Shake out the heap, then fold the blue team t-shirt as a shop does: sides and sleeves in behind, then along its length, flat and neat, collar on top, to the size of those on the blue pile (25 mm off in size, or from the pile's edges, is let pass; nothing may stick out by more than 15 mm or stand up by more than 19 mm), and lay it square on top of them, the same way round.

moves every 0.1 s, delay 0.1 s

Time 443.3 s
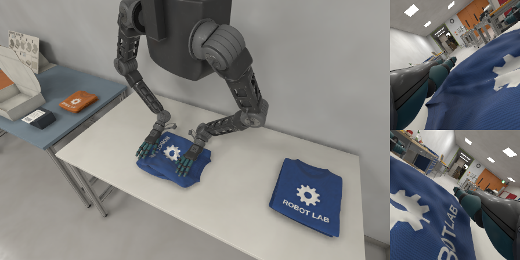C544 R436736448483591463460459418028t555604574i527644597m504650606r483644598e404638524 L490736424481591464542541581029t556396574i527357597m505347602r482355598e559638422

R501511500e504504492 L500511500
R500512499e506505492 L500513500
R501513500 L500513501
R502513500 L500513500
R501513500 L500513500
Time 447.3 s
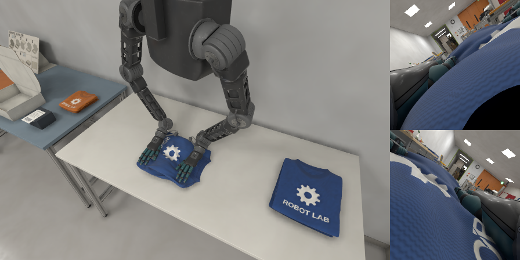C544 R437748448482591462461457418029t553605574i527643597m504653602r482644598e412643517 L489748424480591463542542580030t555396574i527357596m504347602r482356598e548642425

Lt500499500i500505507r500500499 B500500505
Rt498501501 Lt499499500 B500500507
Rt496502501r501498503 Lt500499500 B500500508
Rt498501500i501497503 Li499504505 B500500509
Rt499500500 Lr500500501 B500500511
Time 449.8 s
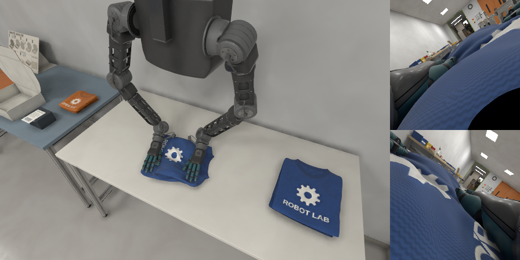C544 R441748437491591458482457411028t551605574i527643597m505653602r483645597e400643497 L498748426490591459522542588030t555396575i527356596m504347602r482355597e555642442

Rt500499500 Li499503504 B500500507
Rt502499500r501497503 Lm500503502 B500500505
Rt499501500 Li499503503m500503503 B500500503
Lm500502503
Rt499500500 Lm500502503 B500500501
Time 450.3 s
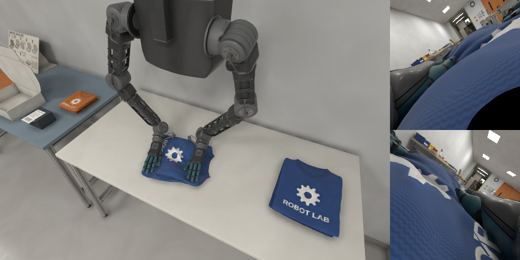C544 R442748436492590458483457411028t551605574i527643597m505653602r483645597e400643496 L498748426490591459520542588029t555396574i527356597m504348600r482355597e555642443

Rt501499500i500498503 Lt501500500m500503504 B500500503
Li498503502m500503504 B500500506
Rt500501500 Li498503502m500503504 B500500509
Rt498501500r500498503 Li498502500m500502504 B500500511
Rt501500500 Lt501500500i498501499m500501503 B500500513
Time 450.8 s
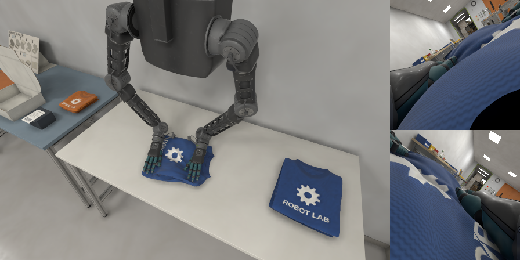C544 R442748435493590458485457411028t551605574i527644597m504653602r483645597e399643494 L499748426491591458518543589029t556396574i528356597m504348602r482355597e555642445

Rt503499500 Li498500498m500501502 B500500514
Rt505499500i500497504 Li498502501m499502502 B500500515
Rt504499500 L503502500t499500500 B500500517
Rt503499500r501497503 Li499503503 B500500517
Rt500500501 Lm498503503 B500500517
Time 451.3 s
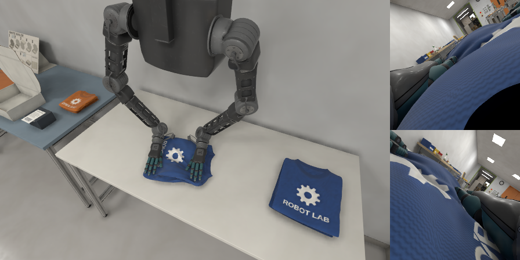C544 R444748433495590458490457410029t555604574i527644597m504654602r482645597e397643489 L501748427494591459513542590031t556396574i526356594m505346601r482355597e556642449

Ri501497502 Li500502503m498503504 B500500517
Rt501499500i501497502 Lt499500500i500502504 B500500517
Rt502499500i501497502 Li500503505 B500500515
Ri501497502 Li500505506m498504504 B500500513
Rt502500500i501497501 Li500505506 B500500512
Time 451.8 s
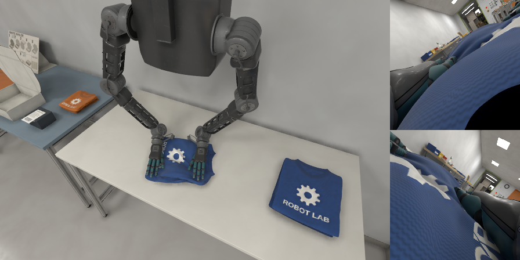C544 R446748430498590457495457410029t555604574i526643598m504653602r482644598e396643484 L503748428496591458508542590031t555396574i526355595m505346601r482355597e557642452

Ri501497501 Lt500500501 B500500510
Ri501499498r502499502 Li499505506 B500500508
Rt501499500i501500498 B500500505
Rt500500501
Ri501500500 Li499505506
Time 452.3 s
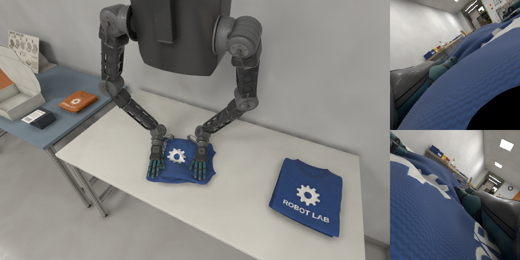C544 R447748429499591458498458409030t557603574i527643594m504653602r483646597e395643481 L504748429497591458505542591030t555396575i527356596m504347602r482355597e557642455

Ri501501500r501497503
Rt499500500i501500501m500497502 Lt500500499
Ri500499503
Ri500497504r500497503
Ri500497505m500498503r500497504
Rt500501500m500497504
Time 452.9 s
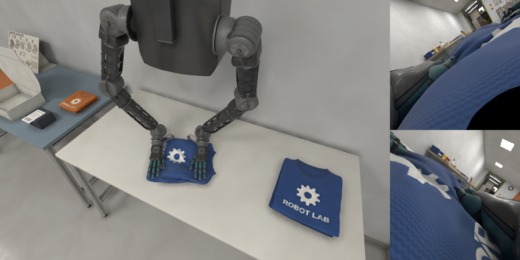C544 R447748429499591458498458409030t556603574i527644595m504653601r482645597e395643481 L504748429497591458505542590030t555396574i527356597m504347602r482355597e557642455

Ri499497504m500498503 Li499506506
Lm499503503
Rr501497503
R501500500500500500500r501497502 L501500500500500500500
Rr501497503
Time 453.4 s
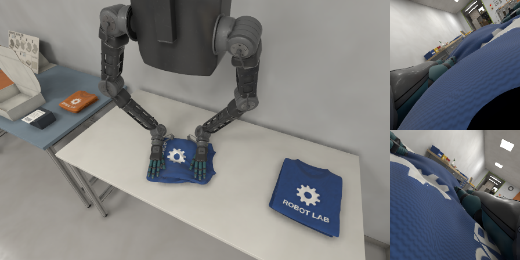C544 R447748429499590457498457410029t556604574i527643597m504653602r482645598e395643481 L504748429497590457505543590029t555396574i527357597m504347602r482355597e557642455

L501501501 B500500501
Rr501498502 Li499504504m500501502 B500500503
Rr501498501 Li499503503 B500500506
Ri500499501r501499501 Lm500501501 B500500508
Rm501499501 Li500503503 B500500509
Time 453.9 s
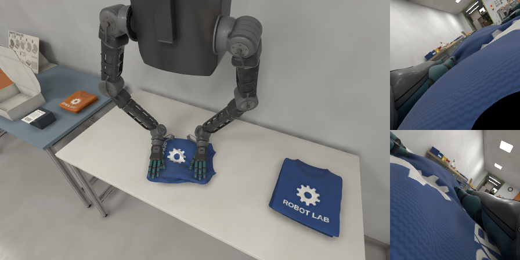C544 R447748428500590457499457410028t555604574i526643598m504652603r482643598e395643480 L504748429498590457504543590029t555396574i526358598m504348604r482355598e557643456

Lm500501500 B500500511
Ri500499501m501500501r501499501 Li500502503 B500500513
Lm499500500 B500500514
Ri500499500m500499501 Li499502503 B500500515
Rm500501499r501500501 Lm500500501 B500500516
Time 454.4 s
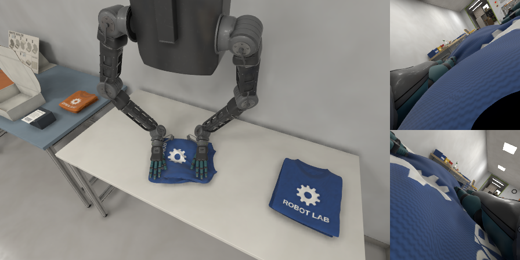C544 R449748427502590457503457410029t555604574i526643597m505653602r483644598e394643476 L506748430500590457500543590029t555396574i527357598m504347602r482355598e557642459

Li499502502 B500500517
Rr500499501 Li499501500m500501501 B500500518
Ri501499502m500501498 Li499501501 B500500518
Rm500501498 Li499503502 B500500518
Ri501500501 B500500517
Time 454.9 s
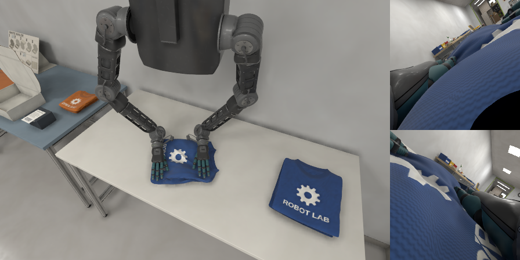C544 R451748425504590457509457410029t555604574i527643597m505654602r482645597e394643470 L508748431502590457494543590030t555396574i527356596m504347602r482355598e557642464

Rm500501497 B500500516
Rm500501496 Li499502503 B500500515
Ri500499501 Li498503503 B500500515
Rm500501495 Li498503503 B500500514
Rm500499501 B500500512
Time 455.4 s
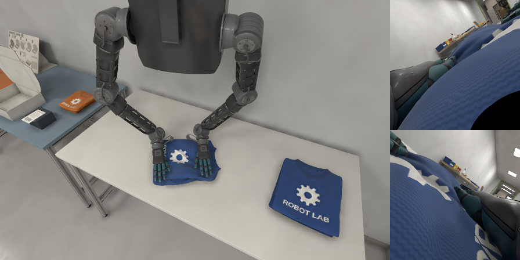C544 R454748423507590457514457411030t555604574i527644597m505654599r482645597e393643464 L510748433505590457489543590029t555396574i527357597m504347602r482355598e557642468

Rm500498503 Li499502503 B500500510
Rm500497505 B500500508
Rm500498504 B500500506
Rm500499502 B500500504
Rm500501500 Lm499500500
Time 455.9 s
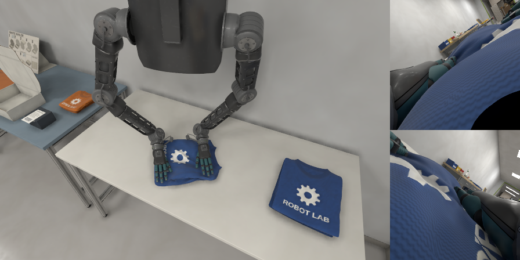C544 R455748422508590458517457411029t555604574i527644597m505653602r482645597e393643462 L511748433506590457486543589029t555396574i526357597m504347602r482355598e557642470

B500500501
Rt500499501 B500500502
Li500502503m500500501 B500500504
B500500507
Rm500499501 B500500509
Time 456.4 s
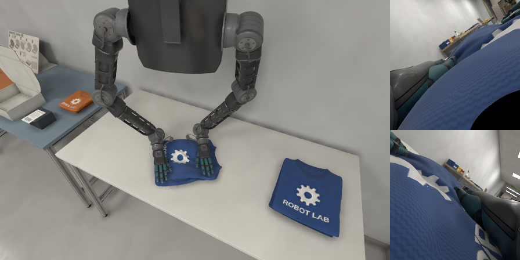C544 R455748421509590458518457412030t555604575i527644597m505654601r482645597e393643461 L511748434507590458485543589030t555396574i527356597m504346601r482355598e557642471

B500500510
Li499502502 B500500512
Rt501500500 Lm500501500 B500500514
Ri500498502 Lm500501500 B500500515
Rm499499501 Lm500500499 B500500516
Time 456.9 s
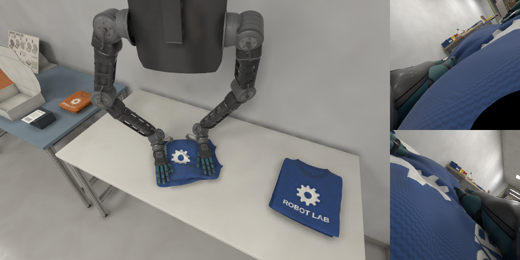C544 R457748420510590458522457412030t556603575i527644597m505654602r482645597e393643457 L512748435509590458481543588030t555396574i527356597m504347603r482355598e556642474

Rr500499502 Lm500501499 B500500516
Rt500501499i500499501 Li499502502m500501499 B500500517
Rm500499500 Lm499501498 B500500517
Li499502502m499500497 B500500518
Rt501499500r501500500 Lm499498494 B500500518
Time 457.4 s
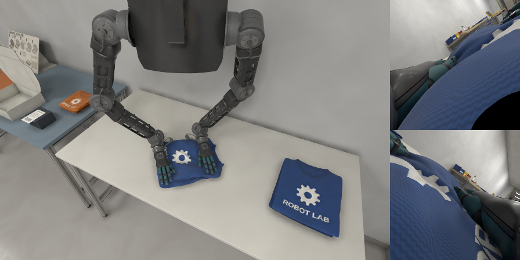C544 R459748419513590459527457414029t556604574i526643597m504653602r482645598e394643452 L513748436511590458477543587029t555396574i527357597m505347603r482355598e556642478

Rt500499501r501499501 B500500517
Rt500500501i501500501r501500500 Lm500497497 B500500516
Rr501499501 B500500515
Rm501500501 Lm500499501 B500500514
Ri501500500 Lm500501503 B500500512
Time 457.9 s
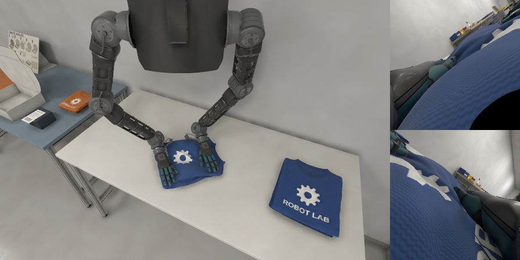C544 R462748417515590460532457416030t556604574i527644597m504653602r483645597e395643445 L515748438514590459471543585031t555396574i527356597m504344597r482355598e554642483

Ri500500499m501500501r500498501 Li498502502m500503504 B500500511
Lm500503504 B500500509
Ri500500499 B500500507
Lt500500501 B500500505
Ri501501498 Li499502503 B500500503
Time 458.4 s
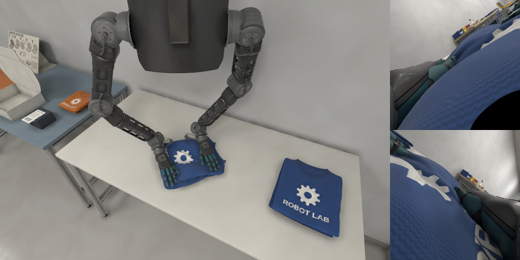C544 R464748416517590460535457417029t556604574i526643598m505653602r482644597e395643443 L516748439515590460468543584030t555396574i526357596m504346601r482355598e554642485

Rr501499502 Lm500501501
Ri501501497 B500500502
Rt499500500i501501496m499500500r501499502 Lm500501502 B500500504
Ri501502495 Li500503503 B500500506
Ri501502494 B500500507
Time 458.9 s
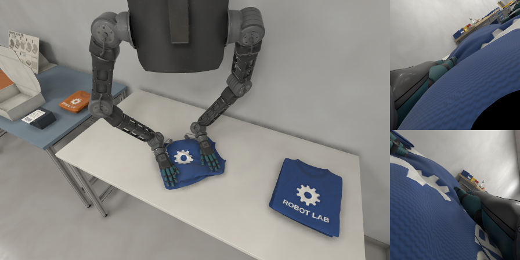C544 R464748416517590460536457417030t555604574i527644596m505653602r483645598e395643442 L516748440515590460467543584030t555396575i526356597m504346601r482355598e554642485

Ri501500498r500499501 Lm500501500 B500500509
Rt501500500i500498503 Lm500501501 B500500511
Li499502502 B500500513
Ri499498504 Lm500501501 B500500514
Ri499498504m501499500 B500500515
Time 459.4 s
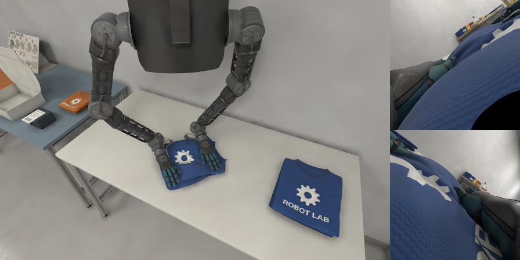C544 R466748415518590461539457419030t556604574i527644594m504654602r482645597e396643439 L517748441517590460464543583030t555396575i527357597m504346602r482355598e553642488

B500500516
Ri500499502 B500500517
B500500517
B500500518
B500500518
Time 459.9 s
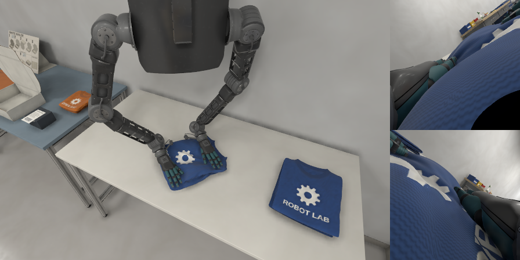C544 R469748414521590462544457421029t555604574i527644597m505653602r482645597e398643433 L518748443519590462459543581030t555396575i527357597m505347602r482355598e551642492

B500500517
Rr501499501 B500500516
B500500516
Ri499499501 B500500515
Rr501500501 B500500514
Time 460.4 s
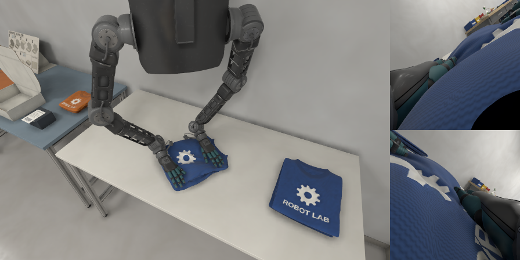C544 R472748413523590464549457424029t555604574i527644597m505653602r482645597e400643428 L519748445522590463454543578030t555396575i527357597m505347602r482355598e549642496

B500500513
B500500511
Rm500501500 B500500509
Li498502502 B500500507
Ri500499502 B500500505
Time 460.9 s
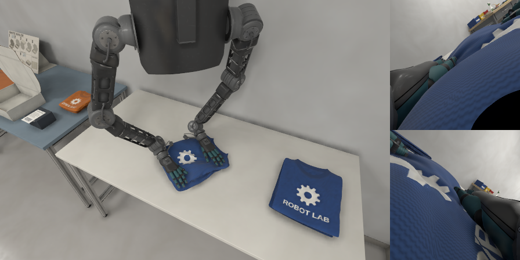C544 R474748413525590465552457426030t555604574i526643597m505654601r483646597e401643424 L520748446523590464451543576030t555396575i527357597m505347602r482355598e547642499

Rm500499501r501499501
Ri501499502r500499500
Rr500499500 B500500501
Rr500499500 B500500504
Ri500499500r501499499 Li499501502 B500500506
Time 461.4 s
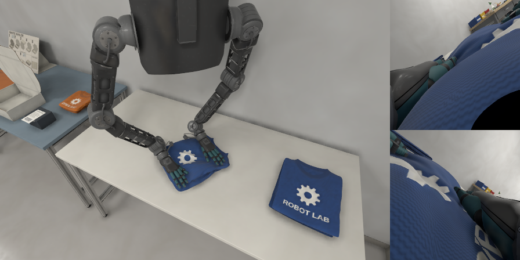C544 R474748413525590465553457427029t555604574i527643598m505653602r482644599e402643423 L520748447524590464450543575030t555396575i526357597m504347602r482355598e547642500

Ri500500499r501499499 B500500508
R500502501i500500499r501499498 Li500502503 B500500510
Ri501499499r501501496 Lm499501501 B500500512
Ri501499499r500503492 B500500513
Ri501500498r500503495 B500500514
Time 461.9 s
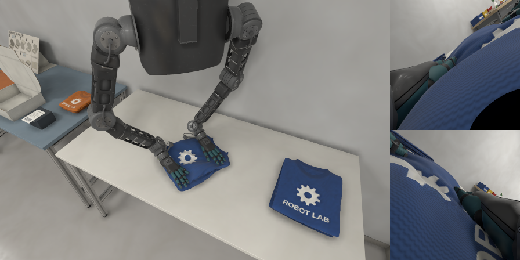C544 R476748412526590465555457429029t555604574i526642599m505653602r483644598e403643421 L520748448525590465448543574030t555396575i527356597m504347602r482355598e546642501

Ri501500498 B500500515
Ri501500497r500499503 Li499502502 B500500517
Ri501501495r500498504 B500500517
Ri502503492r500498504 B500500517
Ri501502495r500498504 Li499502502 B500500518
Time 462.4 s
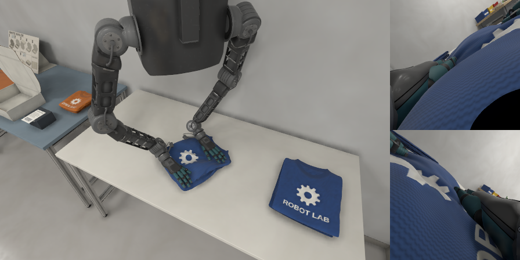C544 R479748412528590468559457432029t556604574i527643596m505653602r482646595e405643416 L521748450527590466443543570030t555396575i527356597m504347602r482355598e543642505

Ri501502497 B500500518
Ri500499503r500499502 Li499503502m500500501 B500500517
Ri499498505 B500500516
Lm500501501 B500500515
Ri499498504 Li499502503 B500500514
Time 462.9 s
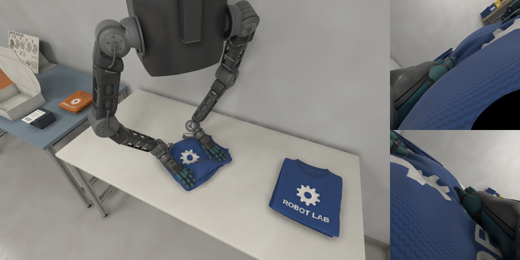C544 R482748412530590470564457436030t555604574i527644594m505653602r482645597e409643410 L522748452529590468439543566030t555396575i527357596m504346602r482355598e540642509

Ri500498504 Lm500501500 B500500513
Ri500499503r500498502 B500500512
B500500510
B500500508
B500500505
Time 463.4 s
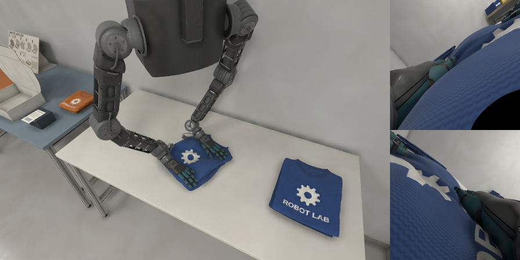C544 R484748411532590471567457439030t555604574i527644597m504653602r482645598e411643407 L522748454530590470436543564030t555396575i527357597m504347602r482355598e538642511

B500500503
Ri500499501
Ri500499500r501499501 Lm501500501 B500500502
B500500503
Rt500499500i501499500 B500500505
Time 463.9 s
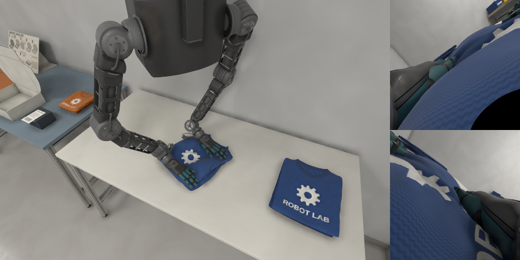C544 R485748411532590471567457440029t555604574i526643598m505653602r482644598e412643406 L522748454531590470435543563030t555396575i527357597m505346601r482355598e537642512

Ri501499499 Li499502503m500501501 B500500507
Ri501499499 B500500509
Ri501499498 Lm500501501 B500500511
Rt499501501i501500497r501500500 B500500513
Rt500500501i501502494 B500500514
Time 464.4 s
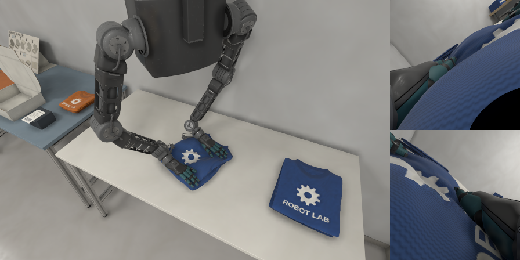C544 R486748411533590472569457442030t555603574i526643598m505653602r482644598e413643405 L523748455531590471434543561030t555396575i527356597m505346602r482355598e536642513

Ri501502496 B500500515
B500500516
Ri500500502r500499501 Lm499502501 B500500517
Rt501500500i500499503 B500500518
Ri499498505 Li498503502 B500500518
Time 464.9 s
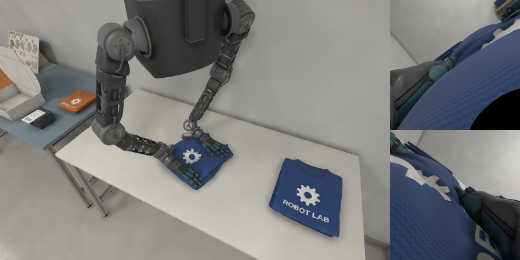C544 R489748412534590474572457446031t555604575i527645594m505653602r483645597e417643400 L523748458533590473430543557030t555396575i527356597m504347602r482355598e532642516

B500500518
Rt500500499i500499502 B500500517
Li499502502 B500500516
Ri500499501 B500500515
Lm500500502 B500500515
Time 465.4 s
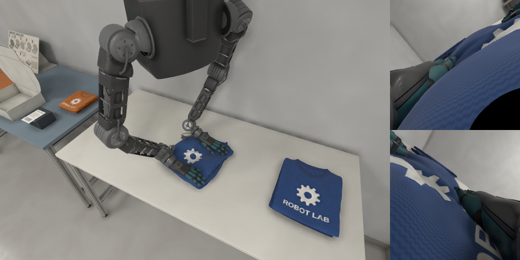C544 R493748412536590477576457451030t555604574i527644597m505653602r483645597e421643395 L523748460535590475426543552029t555396575i526357597m504348602r482355598e529642519

B500500514
Lm500501501 B500500512
Rr500499502 B500500510
Ri500499501 Li500502503m500501500 B500500508
Rt500500501 Lm500501501 B500500506
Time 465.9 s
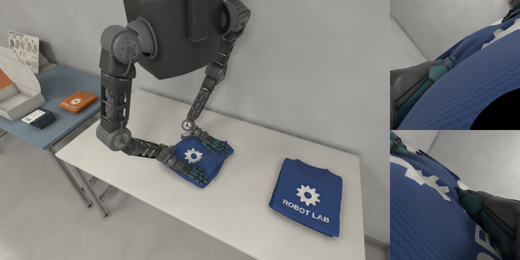C544 R495748412537590478578457454030t556604574i527644597m505653602r482645597e424643393 L523748462536590476424543549029t555396575i526357597m505348604r482355598e526642521

Li500501502m500501500 B500500504
Lm500501499
Rr500499501 Lm499500498 B500500507
Lm499500498 B500500519
Lm499500497 B500500527
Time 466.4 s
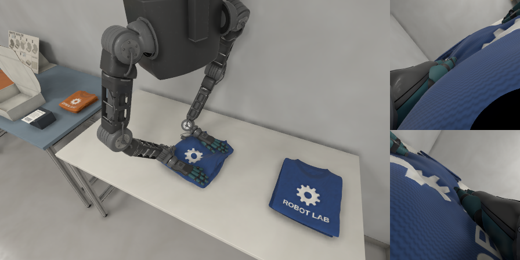C544 R496748413537590479579457455030t555604575i526643597m505653602r482645598e425643392 L523748463537590477423543548029t555396575i527357597m505348604r482355598e526642522

Ri501499501 Lm498499496 B500500522
Lm498497493
Li499502502m499497494
Lm500498499
Lm501498500
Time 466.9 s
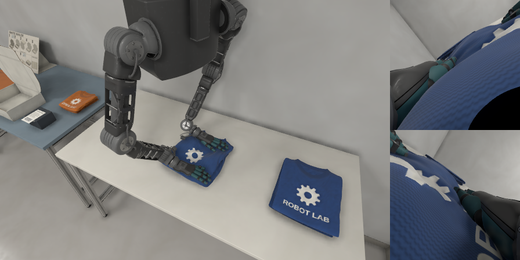C544 R498748413538590481581457460030t555604575i527643597m505653602r482645598e429643389 L523748465538590479421543543031t555396575i527356597m503345597r482355598e522642524

Ri500499501 Lm501500502
Lm501503505
Li498502502
hold
Lm500501501
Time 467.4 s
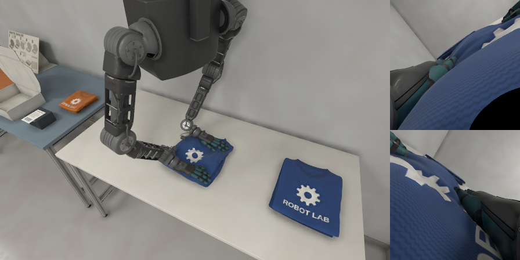C544 R498748413538590481581457460030t555604575i527643597m505653602r482645598e429643389 L523748465537590479421543543030t555396575i527356596m504345601r482355598e522642524

hold
R500500500500500500500t500500499 L500500500500500500500
Li499503503m500501501
R500497501r501499501e500496500 L500497500e500496500
R500490501e500489500 L500490501e500489500
R500482500t500500501e500482499 L500482501e500482501
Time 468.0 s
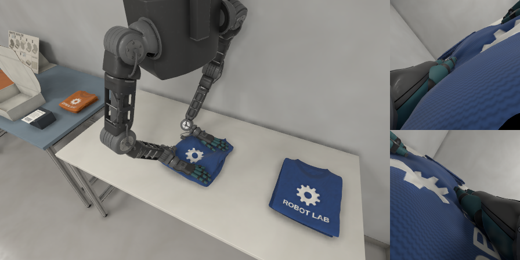C544 R498746413539590481581457460029t555604574i527643597m505653602r483644598e429641389 L523746465538590479421543543029t555396575i526358598m504347602r482355598e522641524

R500475500i500501500r500500499e497477497 L500475500i500500501e501478504
R500474499r499501499e497477497 L500473499i501498498e502477505
R500476500e498478498 L500476500e501478503
R500479500i500501499e500479500 L500480500e500479499
R500480500t501500500i500501498e501479501 L500481500e499479498
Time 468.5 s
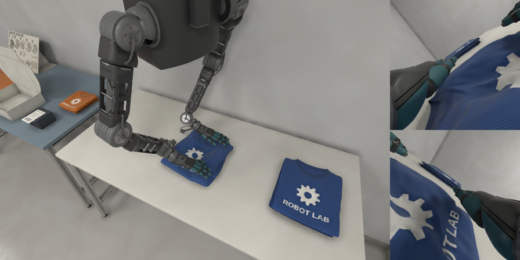C544 R498734414538590481581457460030t555604575i527644597m505653602r482645597e428631388 L523734465537590479421543543029t555396575i526357597m504347602r482355598e523631526

R500480500e501479501 L500479499e500479499
R500480501t501500500e501479501 L500479500e500479500
R500483500t499500500i500501498e503481503 L500483500e499480495
R500491500t499500500e504487504 L500491500e498487493
Rt499500500
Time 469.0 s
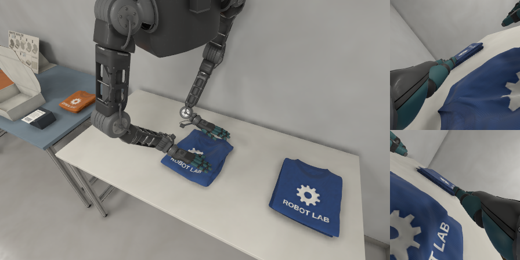C544 R498724413539590481581457460029t556604574i527642600m505653602r482645598e429619389 L523724465537590479421543543029t555396575i527357597m504347602r482355598e522619524

hold
hold
hold
hold
B500500496
B500500488
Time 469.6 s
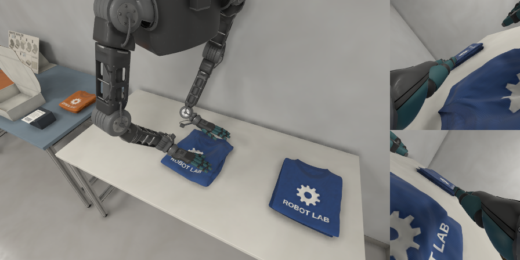C544 R498724413538590481581457460029t555604574i527641600m505653602r482645598e429619389 L523724465537590479421543543029t555396575i527357597m504347602r482355598e523619524

B500500477
B500500466
B500500456
B500500446
B500500438
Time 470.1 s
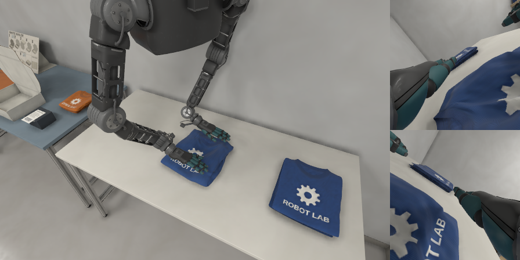C544 R493724412536590477576457451029t555604574i527641600m505653602r482645598e419619397 L523724461535590475426543552029t555396575i527357597m504347602r482355598e531619518

B500500431
B500500426
B500500422
B500500420
B500500419
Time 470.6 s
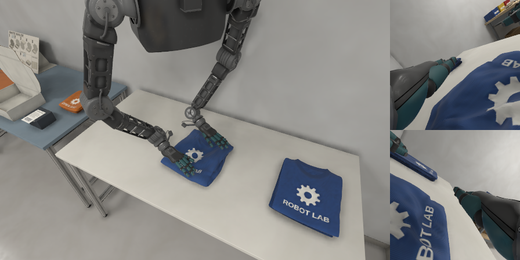C544 R479724412528590468560457432029t555604574i527641600m505653602r482645598e404619418 L522724451527590467443543570029t555396575i527357597m504347602r482355598e544619504

B500500420
B500500423
B500500427
B500500432
B500500439
